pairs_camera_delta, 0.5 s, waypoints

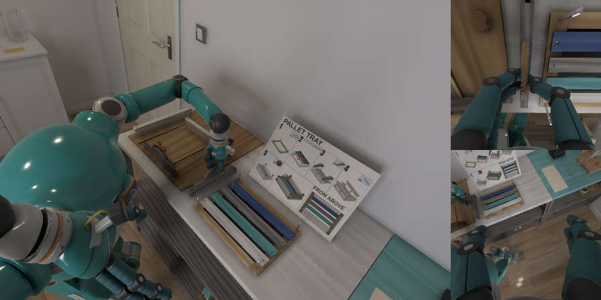R -127 166 439, 53 39 75, 38 68 -63, 126, tips 0 -75 146, 12 74 147, -12 74 147. L -43 82 1092, -11 75 65, 63 56 -54, 0, tips 0 3 144, 12 -4 146, -12 -5 145. Base. Camera 1683, 10 -75 -66

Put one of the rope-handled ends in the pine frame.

R: position x=+0 y=+0 z=+0 | L: position x=+9 y=-37 z=-39 rotation rx=+0.0 ry=+0.1 rz=-0.1 thumb thumb_x=+0 thumb_y=-7 thumb_z=-4 index index_x=+0 index_y=+7 index_z=-3 middle middle_x=+0 middle_y=+4 middle_z=-2 | base forward=+0 left=+0 turn_left=+0.0
